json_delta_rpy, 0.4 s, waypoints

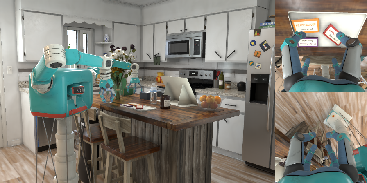R 401 -141 1121, 0 19 -98, -97 24 4, 40, tips 0 -27 123, 26 0 123, 0 27 123, -26 0 123. L 298 627 1076, 1 -1 -100, 97 24 1, 101, tips 0 57 123, 57 0 123, 0 -57 123, -57 0 123. Base. Camera 1014 -1415 1340, -32 94 -12, 95 32 0

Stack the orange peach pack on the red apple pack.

{"right": {"position": {"x": 0.2, "y": -0.1, "z": -0.1}, "thumb": {"thumb_x": 0.0, "thumb_y": -0.3, "thumb_z": -0.6}, "index": {"index_x": 0.3, "index_y": 0.0, "index_z": 0.1}, "middle": {"middle_x": 0.0, "middle_y": 0.3, "middle_z": 0.1}, "ring": {"ring_x": -0.8, "ring_y": 0.0, "ring_z": -0.1}}, "left": {"position": {"x": -32.1, "y": 62.0, "z": -43.0}, "rotation": {"roll": -0.1, "pitch": 0.1, "yaw": 2.4}, "thumb": {"thumb_x": 0.0, "thumb_y": 0.5, "thumb_z": -0.2}, "index": {"index_x": 0.1, "index_y": 0.0, "index_z": 0.5}, "middle": {"middle_x": 0.0, "middle_y": -0.4, "middle_z": 0.0}, "ring": {"ring_x": -0.3, "ring_y": 0.0, "ring_z": 0.0}}}
